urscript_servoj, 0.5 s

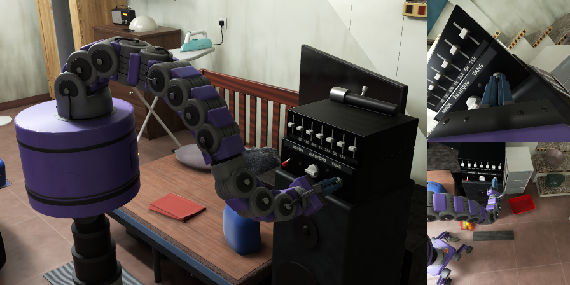R joints 22 34 13 13 -75 -29 -112, 720 -224 979, 88 48 1, 38 -69 -62, 8. Torso joints 257. Camera 271 -1369 1593, 9 92 -37, 99 -11 -2
servoj([0.3869, 0.5924, 0.2196, 0.2185, -1.3006, -0.5093, -1.9579])
rq_move(234)
set_torso([0.257])

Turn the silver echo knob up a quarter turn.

servoj([0.5388, 0.5860, 0.1191, 0.2245, -1.2923, -0.4921, -1.1931])
rq_move(255)
